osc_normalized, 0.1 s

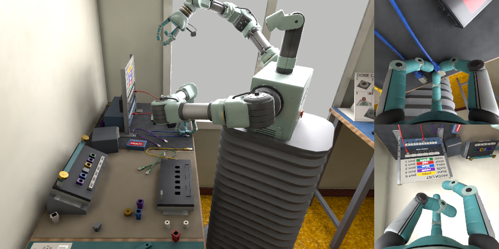R 590 -37 453, 43 46 -77, -13 88 45, 32, tips 0 29 102, 19 11 147, -19 10 147. L 445 -39 -3, 0 0 -100, 54 -84 0, 13, tips 0 16 131, 12 -8 130, -12 -7 130. Base. Camera -113 997 697, 41 -77 -48, -87 -49 5

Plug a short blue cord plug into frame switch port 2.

[0.000, 0.000, 0.000, 0.000, 0.000, 0.000, 0.56, 0.000, 0.000, 0.000, 0.000, 0.000, 0.000, 0.000, 0.000, 0.000, -0.012, -0.002, 0.053, 0.000, 0.000, 0.000, 1.00, 0.000, 0.000, 0.000, 0.000, 0.000, 0.000, 0.000, 0.000, 0.000, 0.000, 0.000, 0.000]
